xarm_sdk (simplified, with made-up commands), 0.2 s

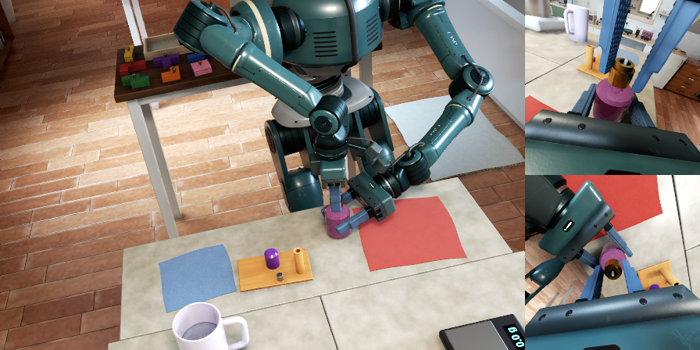R 464 -224 91, 1 0 -100, 89 -45 1, 35. L 466 -232 38, 3 -97 -26, -100 -3 1, 54. Base. Camera 1345 -633 904, -77 23 -60, 37 92 -13
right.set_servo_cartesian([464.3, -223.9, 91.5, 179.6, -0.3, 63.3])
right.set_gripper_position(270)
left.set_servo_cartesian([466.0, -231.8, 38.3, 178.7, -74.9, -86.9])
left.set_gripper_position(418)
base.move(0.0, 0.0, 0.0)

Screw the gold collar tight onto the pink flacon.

right.set_servo_cartesian([464.3, -224.2, 91.3, 179.7, -0.3, 88.2])
left.set_servo_cartesian([465.6, -232.0, 38.3, 179.3, -74.9, -87.5])
left.set_gripper_position(341)
base.move(0.0, 0.3, 0.0)
